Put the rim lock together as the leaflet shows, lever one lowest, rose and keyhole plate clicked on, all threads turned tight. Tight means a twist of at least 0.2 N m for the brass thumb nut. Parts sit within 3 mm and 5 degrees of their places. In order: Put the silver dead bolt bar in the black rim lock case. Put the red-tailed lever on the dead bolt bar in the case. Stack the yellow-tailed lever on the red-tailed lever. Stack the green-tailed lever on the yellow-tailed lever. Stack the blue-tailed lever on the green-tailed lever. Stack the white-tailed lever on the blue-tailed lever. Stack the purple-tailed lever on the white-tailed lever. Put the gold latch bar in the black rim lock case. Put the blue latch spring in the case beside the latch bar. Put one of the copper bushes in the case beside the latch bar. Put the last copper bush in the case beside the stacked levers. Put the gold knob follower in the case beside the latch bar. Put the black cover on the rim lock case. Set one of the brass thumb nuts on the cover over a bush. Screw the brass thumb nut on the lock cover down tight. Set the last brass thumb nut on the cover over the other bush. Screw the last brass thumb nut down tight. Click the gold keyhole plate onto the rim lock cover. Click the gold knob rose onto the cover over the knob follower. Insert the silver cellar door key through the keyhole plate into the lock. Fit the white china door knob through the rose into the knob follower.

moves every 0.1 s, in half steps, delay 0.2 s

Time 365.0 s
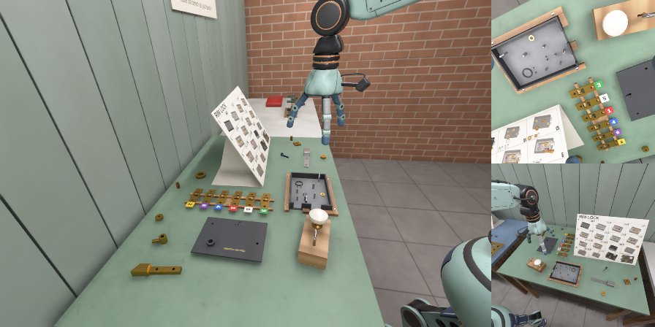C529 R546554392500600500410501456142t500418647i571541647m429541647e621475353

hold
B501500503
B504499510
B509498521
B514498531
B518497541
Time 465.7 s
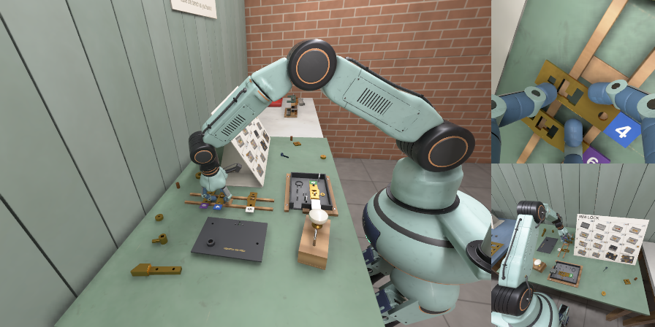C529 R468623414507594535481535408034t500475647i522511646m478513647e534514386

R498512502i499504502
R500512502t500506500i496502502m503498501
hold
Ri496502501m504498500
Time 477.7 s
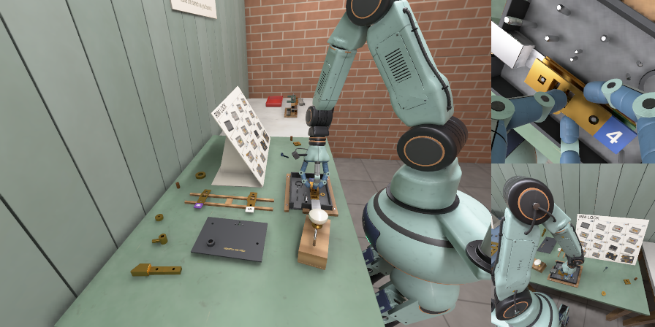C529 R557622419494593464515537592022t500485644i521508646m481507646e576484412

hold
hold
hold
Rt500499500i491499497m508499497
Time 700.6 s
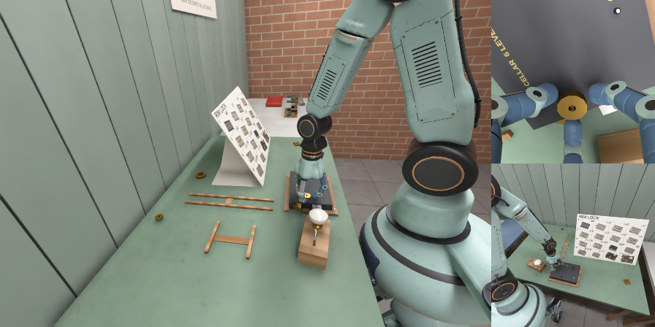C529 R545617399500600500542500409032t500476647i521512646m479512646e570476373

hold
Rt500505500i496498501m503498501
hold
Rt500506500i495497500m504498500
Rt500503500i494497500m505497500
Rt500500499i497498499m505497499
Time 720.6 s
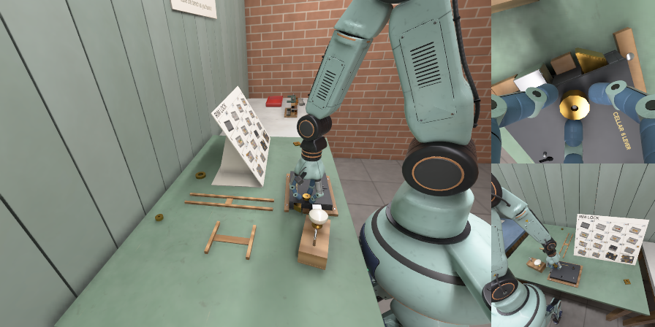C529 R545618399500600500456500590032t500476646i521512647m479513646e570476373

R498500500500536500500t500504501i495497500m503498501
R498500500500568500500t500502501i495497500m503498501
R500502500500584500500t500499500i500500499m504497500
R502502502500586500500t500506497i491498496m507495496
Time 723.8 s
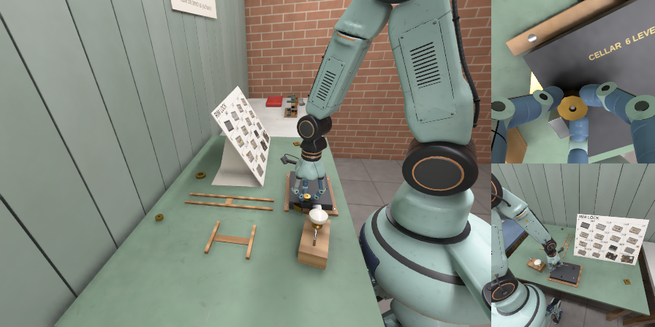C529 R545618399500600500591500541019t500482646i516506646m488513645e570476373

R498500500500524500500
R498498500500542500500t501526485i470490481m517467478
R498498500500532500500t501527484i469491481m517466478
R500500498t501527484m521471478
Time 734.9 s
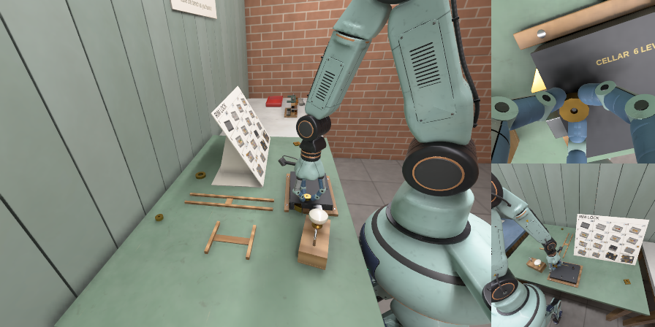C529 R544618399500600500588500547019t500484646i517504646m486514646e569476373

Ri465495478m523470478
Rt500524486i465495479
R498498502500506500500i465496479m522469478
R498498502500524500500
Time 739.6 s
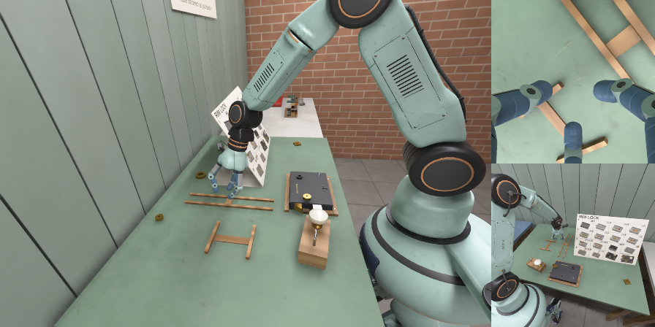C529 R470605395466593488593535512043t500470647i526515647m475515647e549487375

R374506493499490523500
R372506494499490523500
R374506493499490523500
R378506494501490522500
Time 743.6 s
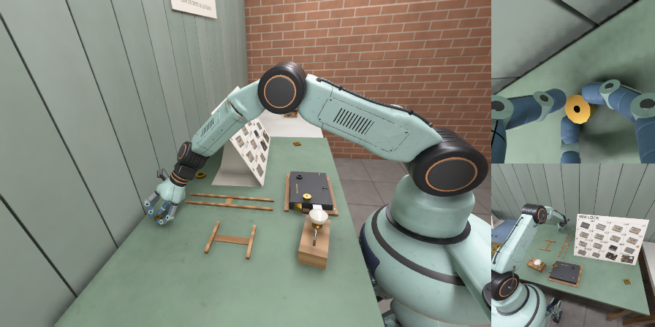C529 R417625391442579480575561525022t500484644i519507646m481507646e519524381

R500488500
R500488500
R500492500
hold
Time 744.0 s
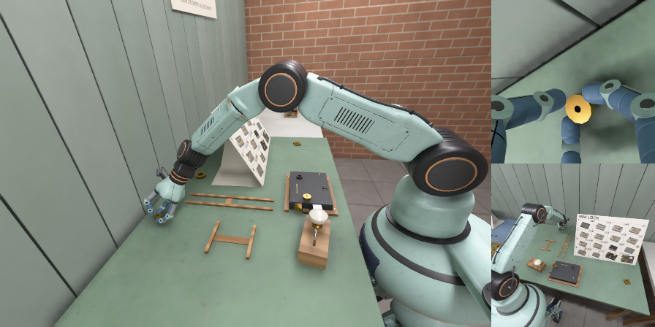C529 R417624391442579480575561526022t500484644i519507646m481508646e520523381

hold
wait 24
R514500497
R531500494
R555498491500500498500
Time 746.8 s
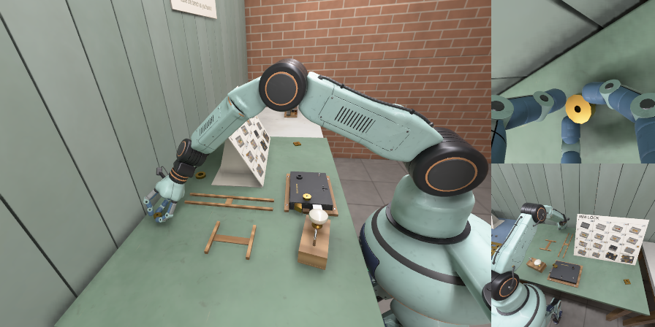C529 R418623391442579480575561525022t500484644i519507646m481508646e520522380

R573500487499500496500
R577500486499500494500
R575500487
R559500488499500496500
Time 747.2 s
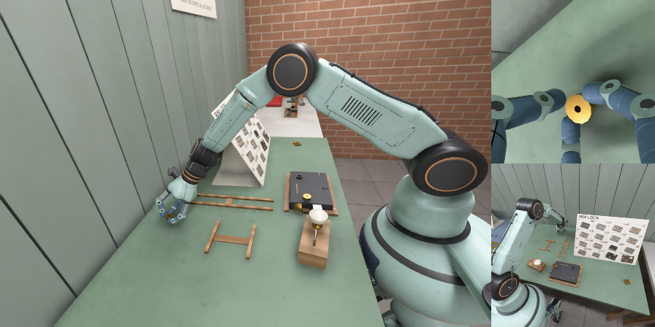C529 R432623388443580480576560525022t500484644i519507646m481508646e526512379

R539502492
R518502496
hold
hold
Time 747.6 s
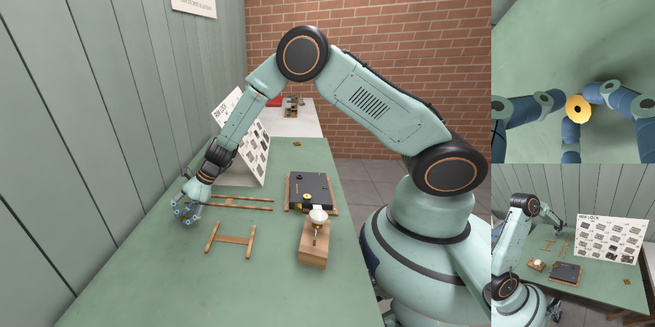C529 R441623387444581480577559525022t500484644i519507646m481508646e529508379

hold
hold
hold
hold
hold
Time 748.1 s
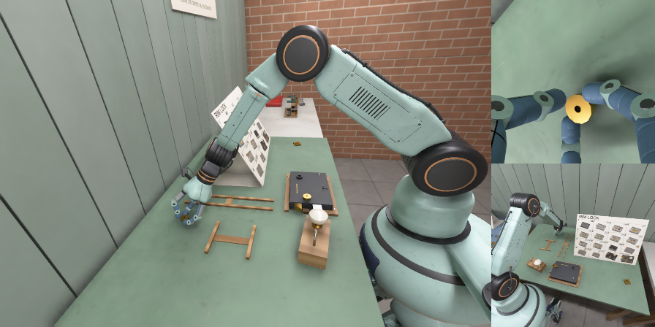C529 R441623386445581480577559525022t500484644i519507646m481508646e529507379

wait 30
R500504500
R500510500
R500512500
R500510500
R500506500
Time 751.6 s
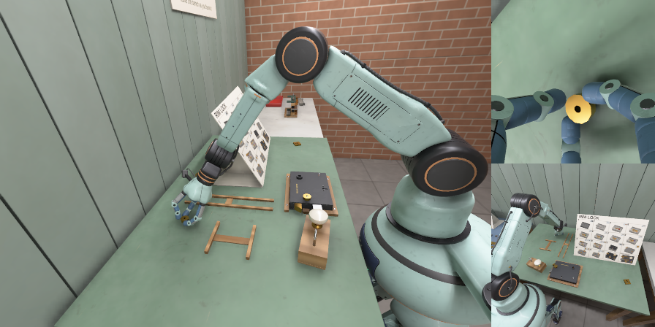C529 R441625386445581480577559525022t500484644i519507646m481508646e528508379

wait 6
Rt500499501i494500498m506499498
Rt500496501i497502499m503501499
Rt500493502i501504500m499504500
Rt500493502i502505501m498504501
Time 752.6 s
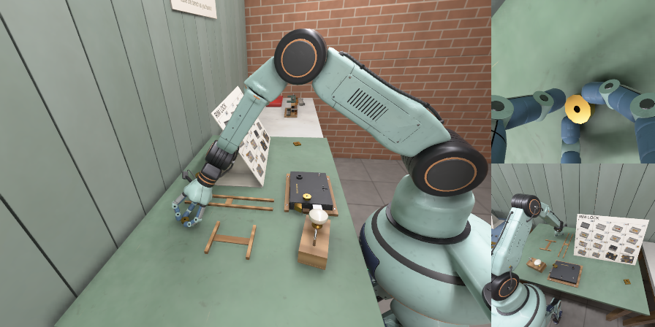C529 R441625386445581480577559525023t500483645i519507646m481508646e528509379

Ri502506501m498504501
Ri502506501m498504501
Rm498504501
Ri502506501m498504501
Ri502506502m498505501
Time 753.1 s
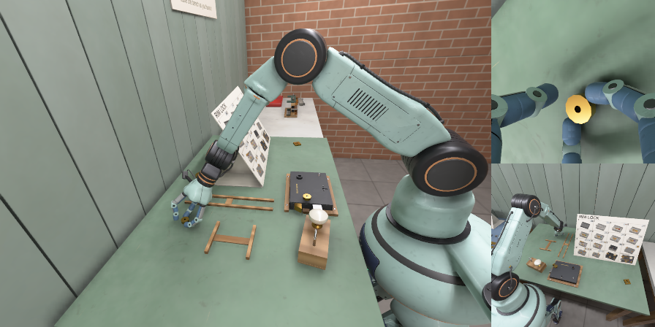C529 R441625386444581480577559525031t500476647i521510646m479511646e528509379

Ri502506502
R502504500i502506502
R502494500i502506502
R502480500t500498500i503507502m497505501
R500472500502498500500t500497500i504507501m497502501
R500470500504492499500i502499500m498499500
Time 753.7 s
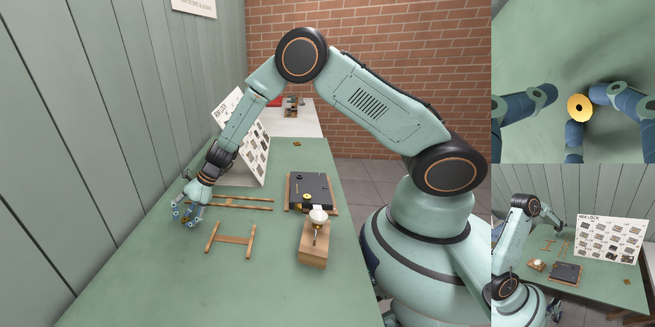C529 R441623386444581480577559525036t500475647i522516647m478515647e529507379

R498478500514480497500i500497499m500498500
R498488500528462496500i499496499
R498494498536448497500
R500496498540442496500
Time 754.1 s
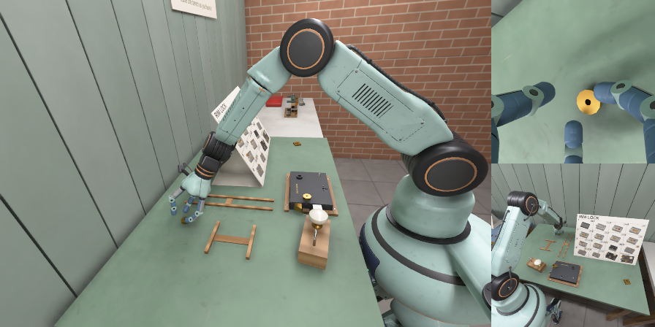C529 R441618386449584480572554543039t500473647i524515647m476514647e531505378

R500496500540438494500
R498496500537434492500
R498498500535434493500
R500498500533434491500
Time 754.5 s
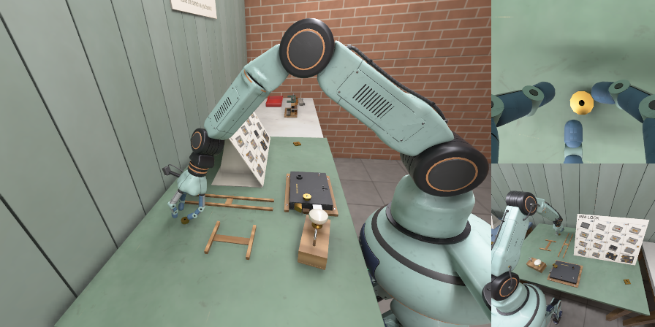C529 R441618386461591485544533584038t500473647i523514647m477514647e529506376

R500496498531432492500
R500496498529430490500
R500496498526430488500
R498498500524432487500
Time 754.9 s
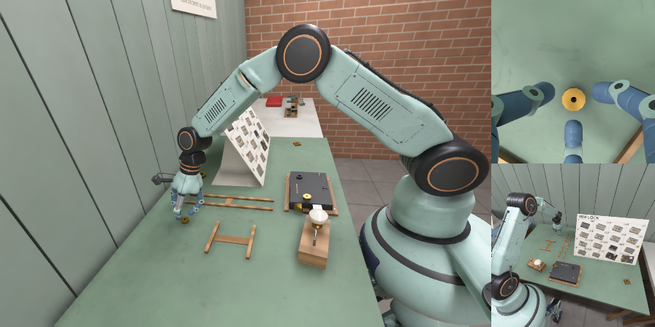C529 R441617387472595489503512599038t500473647i523514647m477514647e528507374

R498498500520430488500
R500498498518428486500
R500498498516430487500
R498496500513430485500
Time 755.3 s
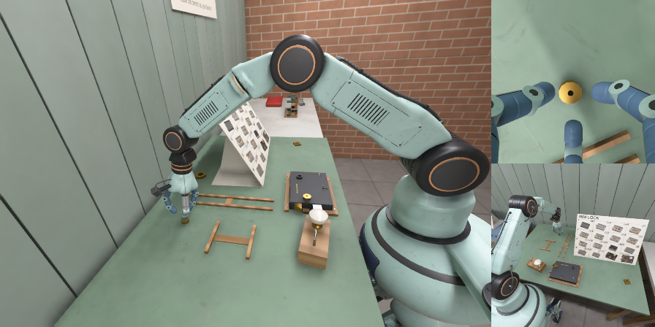C529 R442617387487599495446497584038t500473647i523514647m477514647e524512372

R500498500511438485500
R500502498508450488500
R500510498505468493500
R500518500501486496500
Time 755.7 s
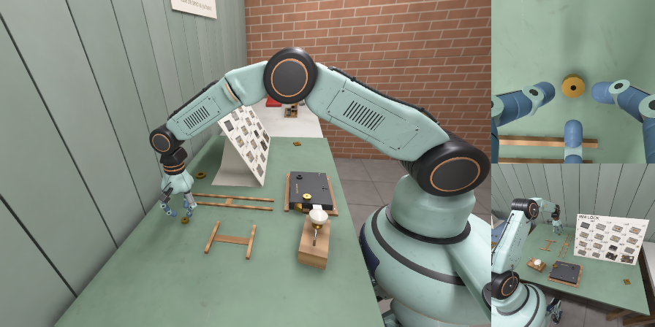C529 R442616387497600500416498554038t500473647i523514647m477514647e521516371

R500518500
R500508500500500500500
hold
R500500500
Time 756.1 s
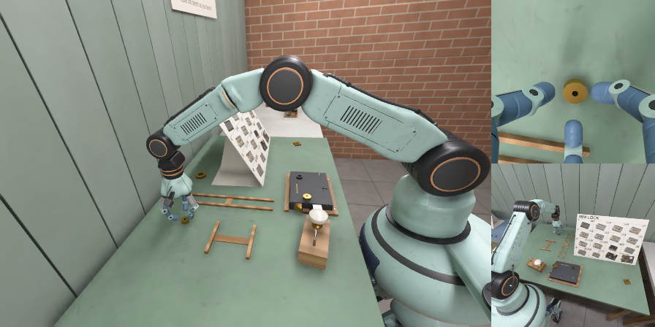C529 R442619387500600500411500545038t500473647i523514647m477514647e519520371

hold
R498506502
R496514503
R496520503
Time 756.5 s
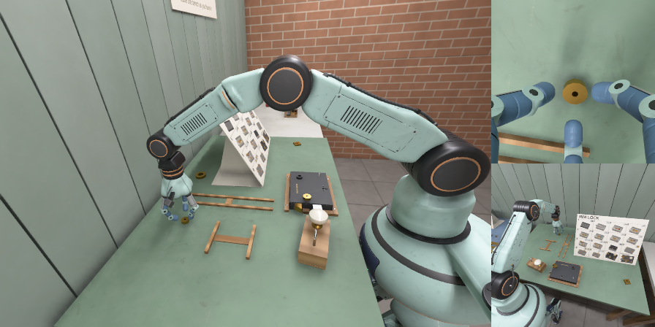C529 R442619387500600501411500545038t500473647i523514647m477514647e519520371

R498524502498500500500t500501500i499499500m502499500
R498522500t500505500i496497500m505497500
R500520500i496497500
R500514500t500505500i495497500m505497500
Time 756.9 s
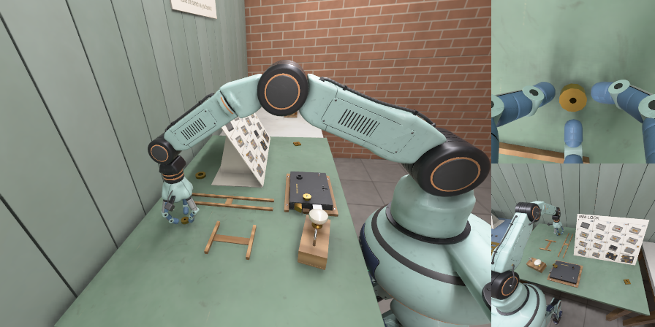C529 R441624387500600500411500545036t500474647i523513647m478513647e518523372

Rt500505500i495497500m505497500
R500500500t500505500i495497500m505497500
Rt500503500i497499500m505497500
Rt500504498i494497497m506496497
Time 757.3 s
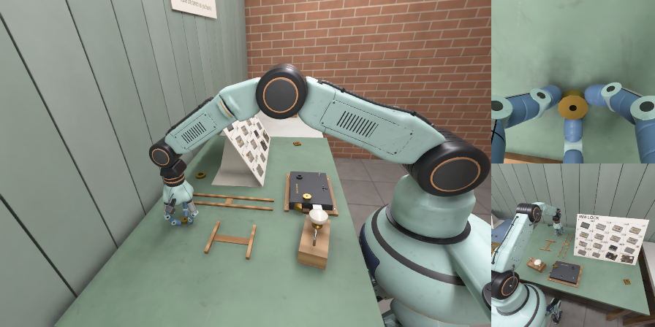C529 R441626387500600500411500545024t500480647i518510647m483510647e517524372

Rt500510495i486492492m513492492
Rt500516492i480488488m520488487
Rt500516492i480488488m521488487
Ri480489488
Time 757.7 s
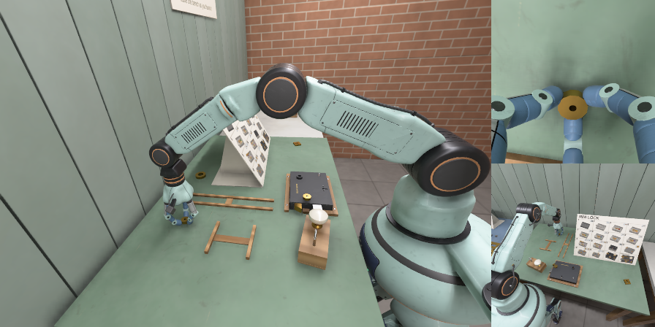C529 R441626387500600500411500545021t500481646i516509646m485509647e517524372

hold
Ri480490488
hold
R500494500
R500484500
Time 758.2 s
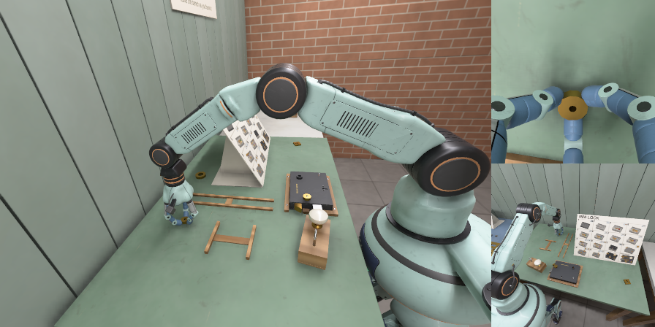C529 R441626387500600500411500545020t500482646i516508646m485509647e517524372

R500476500
R500474500
R500480500
hold
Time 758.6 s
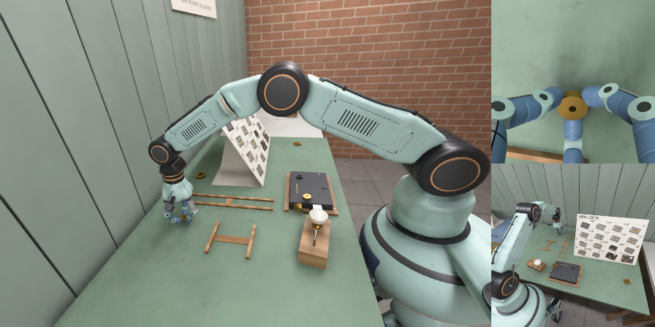C529 R441622387500600500411500545020t500482646i516508646m485509647e518522372

hold
R500498500
R502486500i480491489
R507472503500498500500
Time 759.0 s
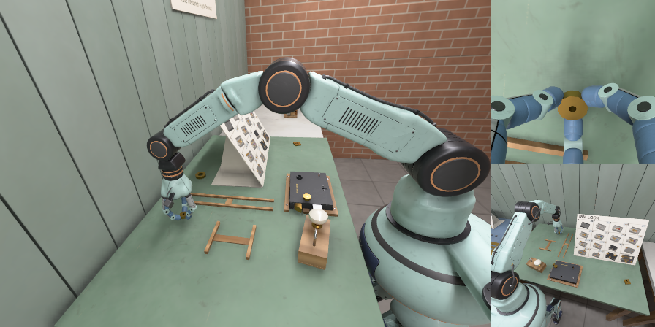C529 R441621387500600500411500545020t500482646i516508646m485509647e518521372

R520460508500492500500
R538456515500486500500
R564466524500476500500
R588480533500468500500
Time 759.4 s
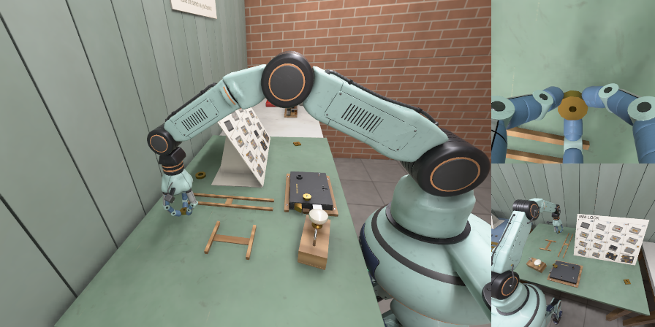C529 R443615388500600500410500543020t500482646i516509646m485509647e521517372

R605486542502462500500
R611488543502460500500
R615490544500458498500
R615490544500458498500
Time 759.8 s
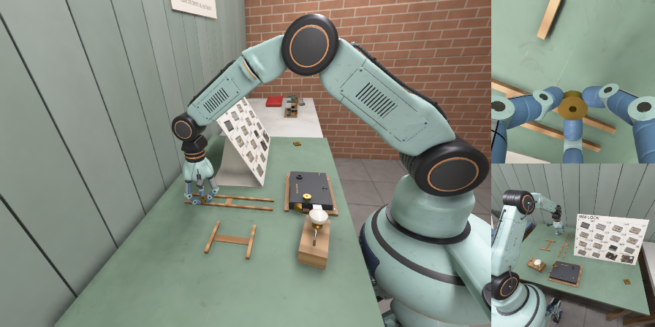C529 R464610396499600500402499517020t500482646i516509646m485509647e536498374

R616490546502458500500
R617490545502458500500
R615490544502458498500
R613490544502458498500
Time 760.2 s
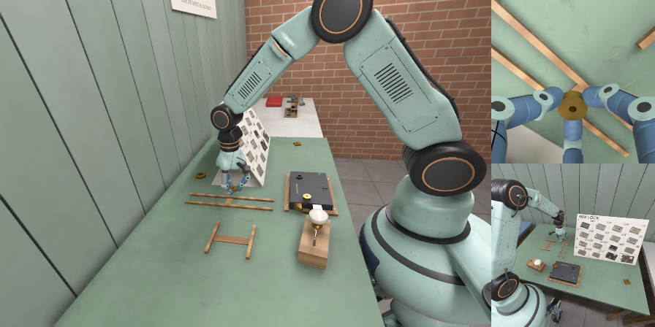C529 R486608404498600500401498490020t500482646i516509646m485509647e547489376

R615490544502458498500
R616490546502458498500
R614490546502458498500
R616490546502458498500
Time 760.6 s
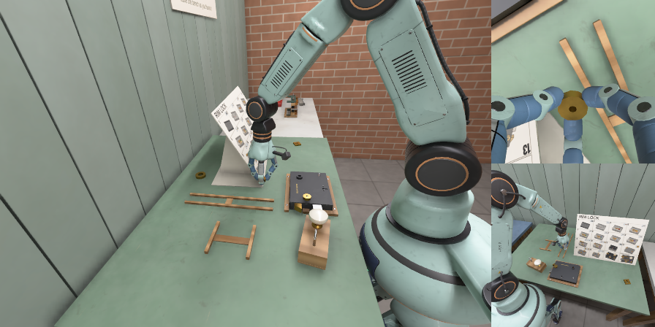C529 R511606414498600500409499459020t500482646i516509646m485509647e561481377

R614490546502458498500
R614490546502458498500
R611490545502460498500
R609492543502460498500
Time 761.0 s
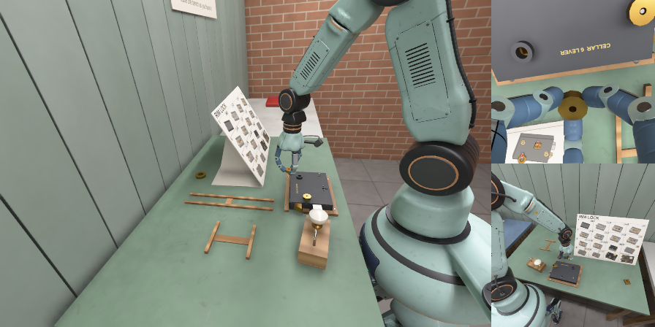C529 R536604423498600500426499432020t500482646i516509646m485509647e572476377

R591500536502466498500
R572512530502474498500
R547532521501482496500
R527548511502490498500
